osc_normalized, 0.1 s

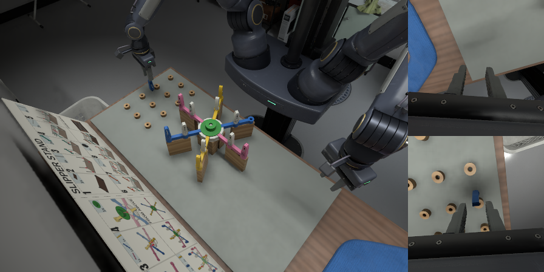R 422 -412 105, 0 1 -100, -14 -99 -1, 32. L 395 378 210, 0 0 -100, -40 -92 0, 32. Base. Camera 814 332 817, -39 -41 -83, -70 71 -2

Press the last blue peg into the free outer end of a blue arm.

[0.001, -0.003, 0.003, 0.000, 0.000, 0.000, 0.42, 0.000, 0.000, 0.000, 0.000, 0.000, 0.000, 0.41, 0.000, 0.000, 0.000]
